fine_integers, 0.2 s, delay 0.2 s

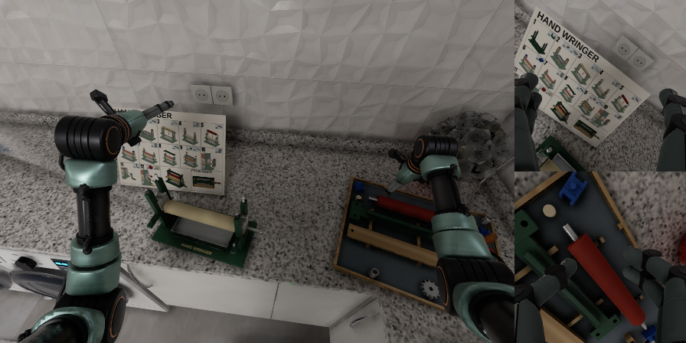R 623 -462 126, 27 -12 -96, 56 -79 25, 50, tips 0 -34 145, 12 33 146, -12 33 147. L 633 287 384, 87 7 -49, 29 -87 40, 126, tips 0 75 145, 12 -74 147, -12 -74 147. Base. Head 0 49. Camera 134 0 756, 66 0 -75, 0 -100 0
62295,-46211,12551,27819,9164,3231,5049,0,-3448,14534,1152,3312,14635,-1151,3310,14663,63338,28704,38433,24551,6979,14691,12610,0,7514,14545,1152,-7406,14654,-1151,-7406,14654,0,0,0,5,8505

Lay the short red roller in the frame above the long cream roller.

57004,-53690,9801,24549,15505,2392,5081,0,-3421,14529,1151,3301,14627,-1151,3301,14655,63283,28631,38476,24535,6992,14694,12610,0,7515,14544,1151,-7410,14652,-1151,-7410,14652,-16,18,-1,-16,8496
